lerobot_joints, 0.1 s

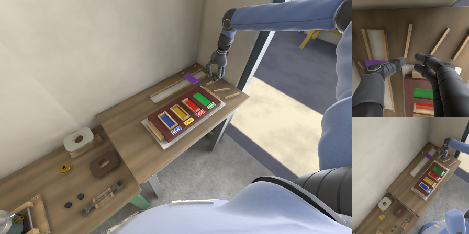R joints 100 48 -118 82 -64 8 -78, 879 -450 94, 10 5 -99, -91 -39 -11, 20, tips 0 -22 176, 15 20 178, -15 20 178. Torso joints 797. Base. Head -13 53. Camera 129 -25 743, 58 -13 -80, -23 -97 0
{"j1.pos": 99.7, "j2.pos": 47.9, "j3.pos": -118.3, "j4.pos": 82.4, "j5.pos": -63.6, "j6.pos": 8.1, "j7.pos": -77.8, "grip.pos": 13, "thumb_x.pos": 0.0, "thumb_y.pos": -21.8, "thumb_z.pos": 176.3, "index_x.pos": 15.2, "index_y.pos": 20.1, "index_z.pos": 177.7, "middle_x.pos": -15.2, "middle_y.pos": 20.3, "middle_z.pos": 178.1, "t1.pos": 796.5, "forward.pos": 0.0, "left.pos": 0.0, "turn_left.pos": 0.0, "pan.pos": -13.0, "tilt.pos": 53.1}

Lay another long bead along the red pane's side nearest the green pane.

{"j1.pos": 98.0, "j2.pos": 47.1, "j3.pos": -117.5, "j4.pos": 77.6, "j5.pos": -62.9, "j6.pos": 7.8, "j7.pos": -74.3, "grip.pos": 13, "thumb_x.pos": 0.0, "thumb_y.pos": -21.9, "thumb_z.pos": 176.3, "index_x.pos": 15.2, "index_y.pos": 20.2, "index_z.pos": 177.6, "middle_x.pos": -15.2, "middle_y.pos": 20.0, "middle_z.pos": 178.2, "t1.pos": 796.5, "forward.pos": 0.0, "left.pos": 0.0, "turn_left.pos": 0.0, "pan.pos": -13.1, "tilt.pos": 52.9}
